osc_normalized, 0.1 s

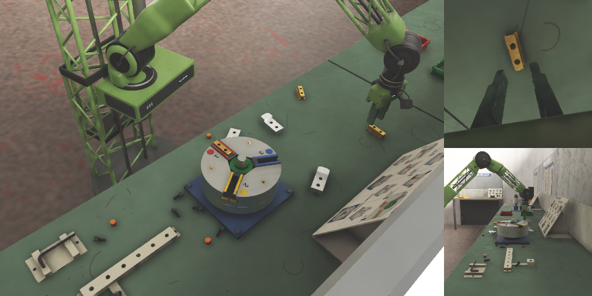R 917 154 41, 0 0 -100, -36 -93 0, 35. Base. Camera 999 -868 838, -37 59 -72, 84 55 2

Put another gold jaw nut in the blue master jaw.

[0.002, -0.002, -0.022, 0.000, 0.000, 0.000, 0.33, 0.000, 0.000, 0.000]
